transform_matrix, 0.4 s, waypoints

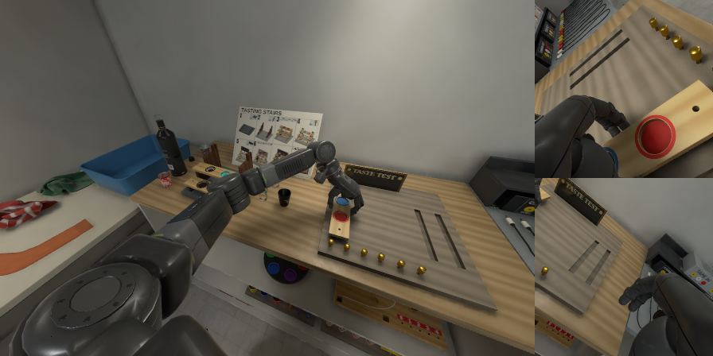R 401 -301 233, 8 2 -100, 96 26 9, 72, tips 15 3 125, 24 90 126, 6 90 125, -10 40 66, -21 39 59. L 586 122 48, 0 0 -100, -26 96 0, 53, tips 15 -13 124, 23 -81 126, 6 -82 125, -10 -40 63, -21 -40 57. Base. Head 37 34. Camera 86 52 512, 63 50 -59, 60 -80 -3
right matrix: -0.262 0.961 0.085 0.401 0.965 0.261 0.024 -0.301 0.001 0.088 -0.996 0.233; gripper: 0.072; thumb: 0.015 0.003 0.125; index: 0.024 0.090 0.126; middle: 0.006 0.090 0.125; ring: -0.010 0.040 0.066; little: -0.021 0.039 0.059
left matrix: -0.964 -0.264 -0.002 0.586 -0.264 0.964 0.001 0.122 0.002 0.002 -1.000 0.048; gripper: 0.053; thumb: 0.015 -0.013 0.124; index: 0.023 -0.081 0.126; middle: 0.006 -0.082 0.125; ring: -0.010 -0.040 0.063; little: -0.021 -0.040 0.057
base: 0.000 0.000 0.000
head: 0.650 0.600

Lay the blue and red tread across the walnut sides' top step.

right matrix: -0.262 0.961 0.086 0.401 0.965 0.261 0.024 -0.301 0.001 0.090 -0.996 0.233; ring: -0.010 0.041 0.065; little: -0.022 0.039 0.059
left matrix: -0.926 -0.378 0.005 0.577 -0.378 0.926 0.006 0.171 -0.007 0.004 -1.000 0.112; gripper: 0.038; thumb: 0.016 -0.031 0.122; index: 0.023 -0.072 0.124; middle: 0.006 -0.072 0.123; ring: -0.010 -0.040 0.059; little: -0.021 -0.040 0.055
